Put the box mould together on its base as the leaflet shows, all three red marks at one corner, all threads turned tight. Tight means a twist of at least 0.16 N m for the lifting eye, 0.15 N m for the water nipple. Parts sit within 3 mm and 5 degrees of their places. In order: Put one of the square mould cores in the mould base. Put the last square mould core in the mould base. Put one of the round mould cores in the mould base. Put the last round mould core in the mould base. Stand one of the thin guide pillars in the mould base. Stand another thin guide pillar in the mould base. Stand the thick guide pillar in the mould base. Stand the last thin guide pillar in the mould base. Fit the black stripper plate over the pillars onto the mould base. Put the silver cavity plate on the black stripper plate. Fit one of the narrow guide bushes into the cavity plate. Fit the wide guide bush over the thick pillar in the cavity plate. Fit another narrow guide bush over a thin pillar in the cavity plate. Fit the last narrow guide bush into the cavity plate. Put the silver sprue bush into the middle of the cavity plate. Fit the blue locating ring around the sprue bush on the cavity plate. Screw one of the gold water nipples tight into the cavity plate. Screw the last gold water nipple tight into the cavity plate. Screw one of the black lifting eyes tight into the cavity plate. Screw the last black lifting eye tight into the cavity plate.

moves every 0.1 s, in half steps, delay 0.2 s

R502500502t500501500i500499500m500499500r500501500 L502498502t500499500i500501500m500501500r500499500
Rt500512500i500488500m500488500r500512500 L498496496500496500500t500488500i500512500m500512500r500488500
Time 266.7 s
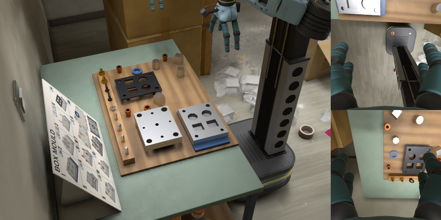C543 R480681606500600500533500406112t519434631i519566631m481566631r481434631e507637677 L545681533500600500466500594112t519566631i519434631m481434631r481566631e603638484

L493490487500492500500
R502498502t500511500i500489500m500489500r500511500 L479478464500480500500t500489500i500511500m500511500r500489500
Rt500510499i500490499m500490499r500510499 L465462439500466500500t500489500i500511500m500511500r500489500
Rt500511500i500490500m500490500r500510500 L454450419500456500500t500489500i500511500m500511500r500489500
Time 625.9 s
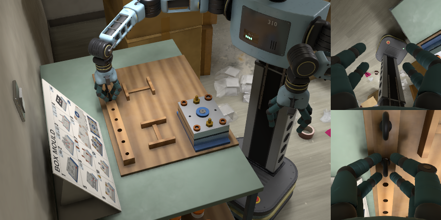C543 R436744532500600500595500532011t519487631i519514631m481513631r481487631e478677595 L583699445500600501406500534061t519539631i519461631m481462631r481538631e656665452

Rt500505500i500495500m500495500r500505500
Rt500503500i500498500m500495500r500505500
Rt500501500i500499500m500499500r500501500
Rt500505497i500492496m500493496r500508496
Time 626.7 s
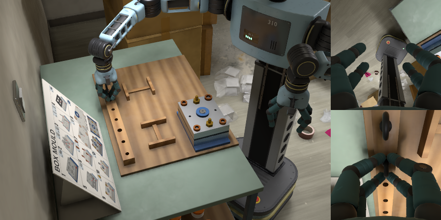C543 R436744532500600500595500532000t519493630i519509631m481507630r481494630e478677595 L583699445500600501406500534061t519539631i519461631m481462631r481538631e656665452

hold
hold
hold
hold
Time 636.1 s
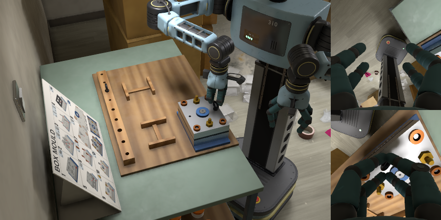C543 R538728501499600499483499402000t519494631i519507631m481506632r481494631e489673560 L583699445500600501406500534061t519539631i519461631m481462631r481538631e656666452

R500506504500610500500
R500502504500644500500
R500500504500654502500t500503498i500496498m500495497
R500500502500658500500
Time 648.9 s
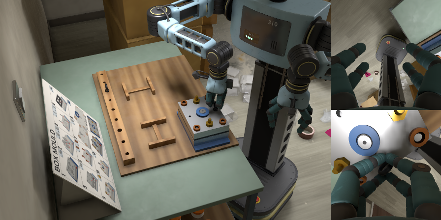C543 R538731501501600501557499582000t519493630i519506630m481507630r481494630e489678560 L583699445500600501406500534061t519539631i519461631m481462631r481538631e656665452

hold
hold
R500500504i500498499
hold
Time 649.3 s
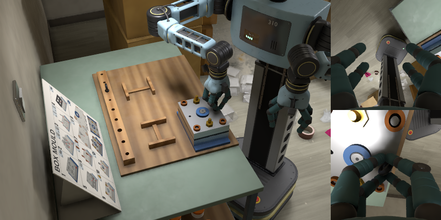C543 R538731501501600500589499547000t519493630i519506630m481507630r481494630e489679560 L583699445500600501406500534061t519539631i519461631m481462631r481538631e656665452

hold
R500494504500450500500e502490496
R500488504500402500500
R500480502500362500500
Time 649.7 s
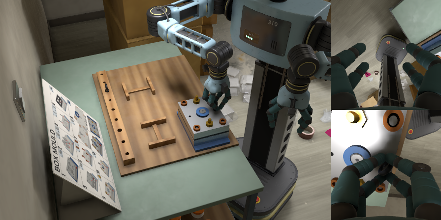C543 R538731501501600501586499550000t519493630i519506630m481507630r481494630e489678560 L583700444500600501406500534061t519539631i519461631m481462631r481538631e656665452

R500474502500348500500
R500476502500344500500
R500480502500342500500
R500488504498342500500
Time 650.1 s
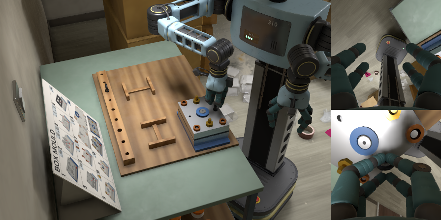C543 R538728501500600501525499597000t519493630i519507630m481507630r481494630e489676559 L583699445500600501406500534061t519539631i519461631m481462631r481538631e656666452

R500494504498342500500
R500496504498342500500
R500498504500342500500
R500498502500342500500
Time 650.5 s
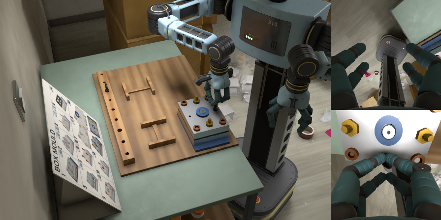C543 R538727501499600501441499581000t519493630i519507630m481507630r481494630e489676559 L583699445500600501406500534061t519539631i519461631m481462631r481538631e656666452

R500500502500342500500
R498506502500340500500
R498512504500340500500i500497499
R498524504500342498500
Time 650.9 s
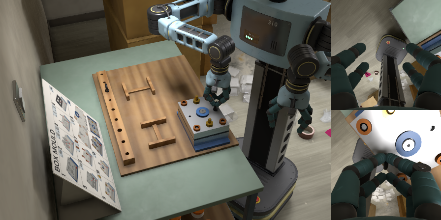C543 R538727501499600500400499505000t519493630i519507630m481507630r481494630e489677559 L583699444500600501406500534061t519539631i519461631m481462631r481538631e656666452

R500530504500358498500
R500526504500440500500
R500514504500534500500
R500504502500610500500
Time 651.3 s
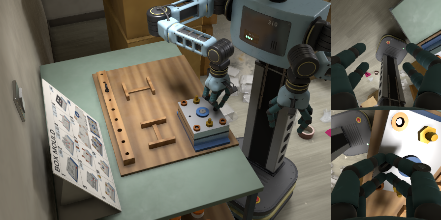C543 R538731501499600500424499435000t519493630i519507630m481507630r481494630e489679560 L583699445500600501406500534061t519539631i519461631m481462631r481538631e656666452

R500500502500644500500e502498498
R500500502500654500500
R500500504500658500500
R500500504500658500500
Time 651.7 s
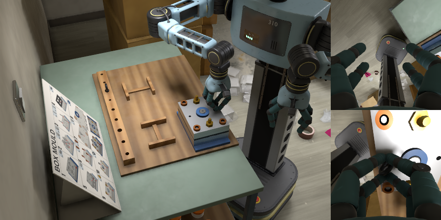C543 R538731501499600500400499496000t519493630i519506630m481507630r481494630e489679559 L583699444500600501406500534061t519539631i519461631m481462631r481538631e656665452

R500500504500660502500
R500500504500658502500
R500500504500658502500
R500500504500658500500e500502500
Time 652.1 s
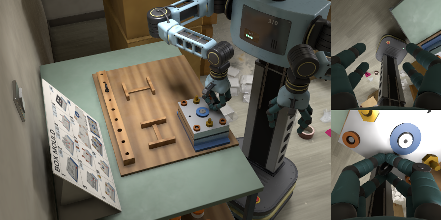C543 R538731501499600501434499575000t519493630i519506630m481507630r481494630e489680559 L583700444500600501406500534061t519539631i519461631m481462631r481538631e656665452

R500500504500660500500
R500500504500660500500i500498499
R500500504500658500500
R500500504500658500500
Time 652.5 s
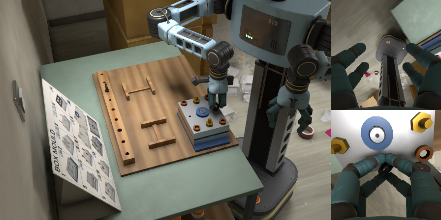C543 R538732501500600501517499599000t519493630i519506630m481507630r481494630e489680559 L583699445500600501406500534061t519539631i519461631m481462631r481538631e656665452

R500498504500642500500
R500494502500560500500
R498488502500466500500
R498480502500390500500i500498499
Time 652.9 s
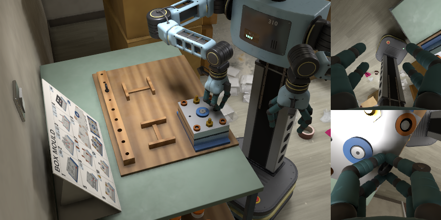C543 R538731501501600501579499561000t519493630i519506630m481507630r481494630e489681560 L583699444500600501406500534061t519539631i519461631m481462631r481538631e656665452

R500474502500356500500
R500476504500346500500
R500480504500344500500
R500488504500342500500
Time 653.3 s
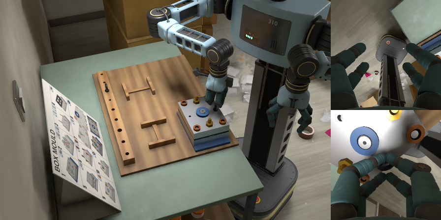C543 R538728501500600501524499597000t519493630i519507630m481507630r481494630e489679559 L583699445500600501406500534061t519539631i519461631m481462631r481538631e656665452

R500492502500342500500
R500496502500342500500
R500498502498342500500
R500500504498342498500
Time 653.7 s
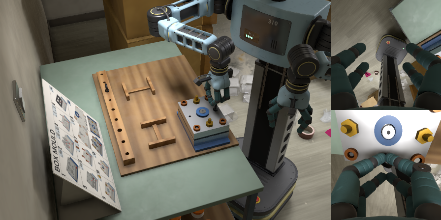C543 R538727501499600501441498580000t519493630i519507630m481507630r481494630e490678559 L583699445500600501406500534061t519539631i519461631m481462631r481538631e656665452

R500500504500342498500
R500506504500342500500i500497499
R500512504500340500500
R500524504500340500500
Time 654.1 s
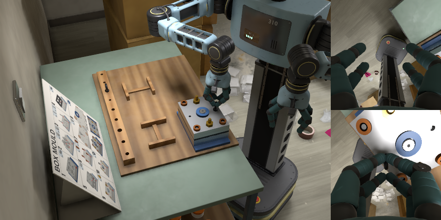C543 R538727501499600500400499505000t519493630i519507630m481507630r481494630e489678559 L583699445500600501406500534061t519539631i519461631m481462631r481538631e656665452

R498530504500350500500
R498526504500390500500
hold
hold
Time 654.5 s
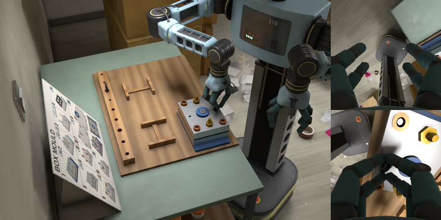C543 R538731501499600500428499430000t519493630i519506630m481507630r481494630e489680560 L583699444500600501406500534061t519539631i519461631m481462631r481538631e656665452

Rt500503500
hold
hold
R500498502500548500500t500502499
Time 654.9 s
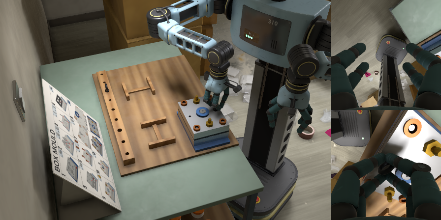C543 R538732501499600499436499423000t519494631i519507630m481507630r481494630e489680560 L583699445500600501406500534061t519539631i519461631m481462631r481538631e656665452

R500498502500598500500
R500498502500638500500
R500500502498652500500
R500500504498656500500
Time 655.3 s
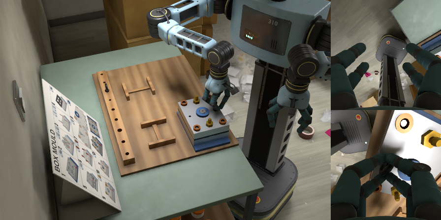C543 R538732501499600500411499455000t519494631i519506630m481507630r481494630e489681560 L583699444500600501406500534061t519539631i519461631m481462631r481538631e656665452

R500500504498658500500
R500500504500660500500e500502500
R500500504500660500500
R500500504500660500500
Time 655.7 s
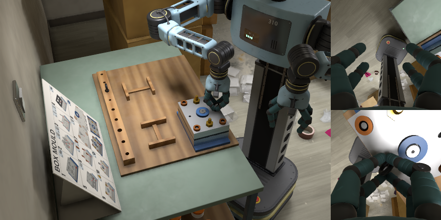C543 R538732501499600500408499539000t519493631i519506630m481507630r481494630e489681559 L583699444500600501406500534061t519539631i519461631m481462631r481538631e656665452

R500500504500658500500
R500500504500658500500
R500500504500658500500
R500500504500658500500t500502499
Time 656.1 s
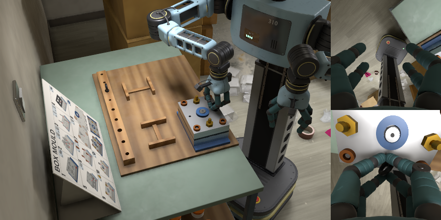C543 R538732501500600501473499596000t519493631i519506630m481507630r481494630e489682559 L583699444500600501406500534061t519539631i519461631m481462631r481538631e656665452

R500500504500658500500i500498499e500502500
R500500504500658500500
R500498502500652500500
R500498502500610500500t500502499r500502499
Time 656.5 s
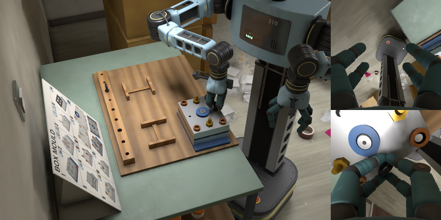C543 R538732501500600501557499582000t519493631i519506630m481507630r481494630e489683560 L583700445500600501406500534061t519539631i519461631m481462631r481538631e656665452

R498498502500562500500
hold
hold
R500500504m500497499
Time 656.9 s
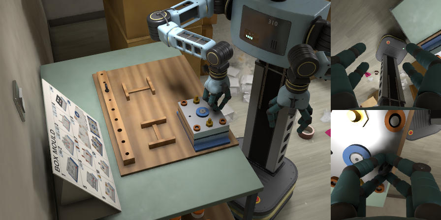C543 R538732501501600500588499547000t519493630i519507630m481507630r481494630e489683560 L583699445500600501406500534061t519539631i519461631m481462631r481538631e656665452

hold
hold
R500494504500452500500
R500488504500402500500
R500480502500362500500
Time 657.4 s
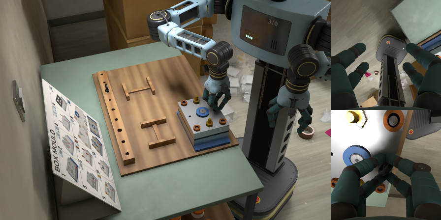C543 R538732501501600500586499550000t519493630i519507630m481507630r481493630e489683560 L583699444500600501406500534061t519539631i519461631m481462631r481538631e656665452

R500474502500348500500
R500474502500344500500r500503499
R500480502500342500500
R500488504500342500500
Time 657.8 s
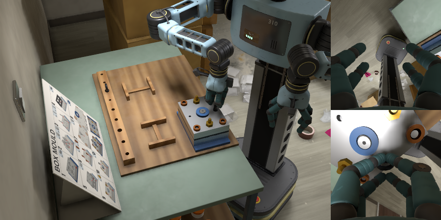C543 R538728501500600501525499597000t519493630i519507630m481507630r481493630e489681559 L583699445500600501406500534061t519539631i519461631m481462631r481538631e656665452

R500494504500342500500
R500498504500342500500
R500498504500342500500
R500500504500342500500
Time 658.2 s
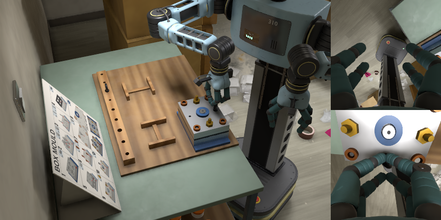C543 R538727501499600501441499580000t519493630i519507630m481507630r481493630e490680559 L583699445500600501406500534061t519539631i519461631m481462631r481538631e656665452

R498500504500342500500m500496499
R498506502500342498500
R498512502500340498500
R500522504500340498500
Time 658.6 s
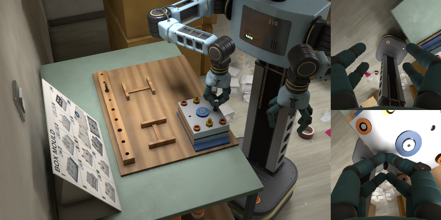C543 R538727501499600500400499505000t519493630i519507630m481506630r481493630e489679559 L583699445500600501406500534061t519539631i519461631m481462631r481538631e656665452

R500530504498354500500
R500524504498418500500
R500514502500496500500
R500504502500566500500
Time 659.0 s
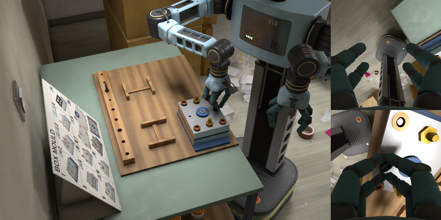C543 R538731501499600499426499433000t519493630i519507630m481506631r481493630e489681560 L583699445500600501406500534061t519539631i519461631m481462631r481538631e656665452

R500502502500608500500
R500500502500628500500
R500500504500634500500i500497499
R500500504500636500500
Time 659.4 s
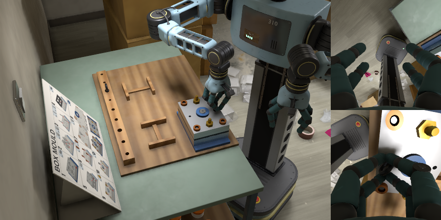C543 R538732501499600500404499473000t519493630i519506630m481506631r481493630e489682560 L583699444500600501406500534061t519539631i519461631m481462631r481538631e656665452

R500500504500638500500
R500500504500638500500
R500500504500638500500
R500500504500638502500
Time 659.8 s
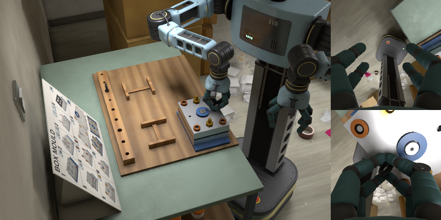C543 R538732501499600501412499547000t519493630i519506630m481506631r481493630e489683559 L583700444500600501406500534061t519539631i519461631m481462631r481538631e656665452

R500500504500638502500
R500500504500638502500i500498499
R500500504500634500500
R500500504500620500500
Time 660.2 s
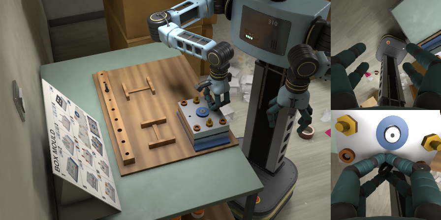C543 R538732501499600501469499595000t519493630i519506630m481506631r481493630e490684559 L583699444500600501406500534061t519539631i519461631m481462631r481538631e656665452

R500500504500600500500
R500500504500582500500m500497498
R500498504500568500500t500502499
R500498504500556500500
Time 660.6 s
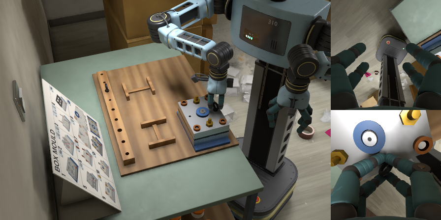C543 R538732501500600501529499596000t519493631i519505629m481507631r481494630e490685559 L583699444500600501406500534061t519539631i519461631m481462631r481538631e656665452

R500498504500544500500
R500500504500528500500i500501500
Rt500502499r500501499
hold
